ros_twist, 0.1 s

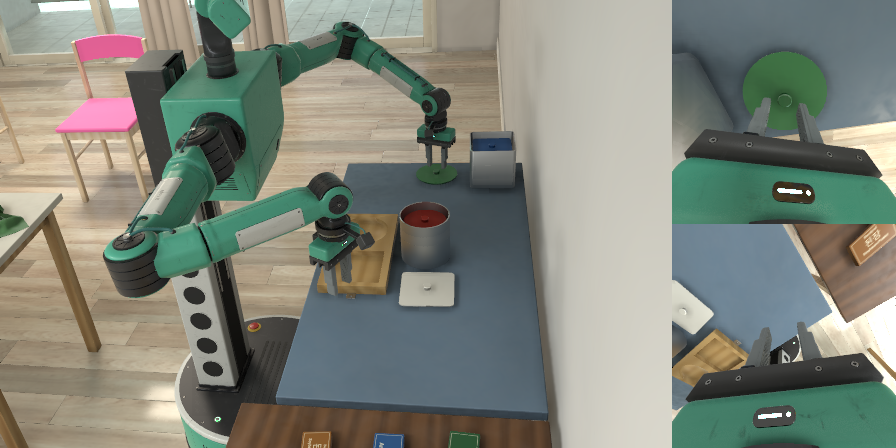R 397 -458 243, 0 0 -100, -45 -89 0, 37. L 543 423 44, 0 -1 -100, -94 35 0, 37. Base. Camera 671 -1594 1131, -19 82 -54, 98 17 -9

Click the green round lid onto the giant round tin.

right_twist: {linear: {x: 0.000, y: 0.000, z: 0.000}, angular: {x: 0.00, y: 0.00, z: 0.00}}
right_gripper: {position: 0.037}
left_twist: {linear: {x: 0.000, y: 0.004, z: -0.063}, angular: {x: 0.00, y: 0.00, z: 0.00}}
left_gripper: {position: 0.037}
cmd_vel: {linear: {x: 0.000, y: 0.000}, angular: {z: 0.00}}
